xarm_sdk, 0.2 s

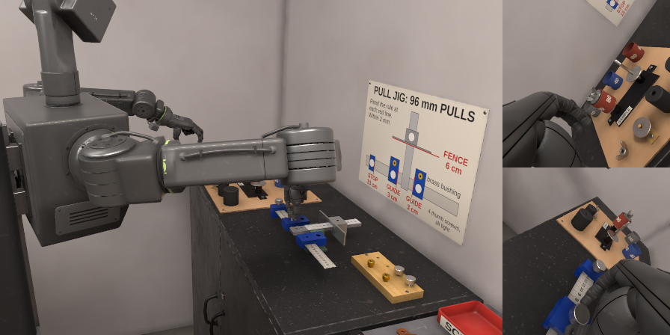R 558 -95 84, 0 -1 -100, 30 95 -1, 15, tips 14 19 105, 13 57 105, 6 37 60, -8 35 53, -18 33 48. L 513 380 161, 32 12 -94, -90 36 -26, 53, tips 12 -6 104, 20 -72 105, 5 -72 106, -8 -34 56, -18 -33 50. Base. Camera -132 -866 561, 55 77 -33, 81 -58 2
right.set_servo_cartesian([558.0, -95.3, 84.0, -179.7, 0.3, 162.6])
right.set_gripper_position(161)
right.move_thumb(14.4, 19.3, 104.8)
right.move_index(12.8, 57.1, 105.3)
right.move_middle(5.6, 37.3, 60.3)
right.move_ring(-8.4, 35.2, 53.4)
right.move_little(-18.0, 33.3, 48.5)
left.set_servo_cartesian([512.8, 379.7, 160.5, -164.5, 12.8, -108.3])
left.set_gripper_position(564)
left.move_thumb(12.4, -6.1, 104.5)
left.move_index(19.8, -72.2, 105.3)
left.move_middle(5.4, -72.1, 105.6)
left.move_ring(-8.0, -33.7, 55.7)
left.move_little(-17.8, -32.9, 50.2)
base.move(0.0, 0.0, 0.0)

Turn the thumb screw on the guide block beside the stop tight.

right.set_servo_cartesian([558.2, -95.3, 83.9, -179.7, 0.3, 162.6])
right.set_gripper_position(130)
right.move_thumb(1.5, 22.4, 104.8)
right.move_index(25.6, 53.9, 105.3)
right.move_middle(5.5, 37.2, 59.9)
right.move_ring(-8.4, 35.1, 53.0)
right.move_little(-17.6, 33.4, 47.7)
left.set_servo_cartesian([512.9, 379.6, 160.5, -164.5, 12.8, -108.3])
left.move_thumb(12.4, -6.0, 104.5)
left.move_index(19.8, -72.4, 105.3)
left.move_middle(5.4, -72.3, 105.6)
left.move_little(-17.8, -33.1, 49.9)
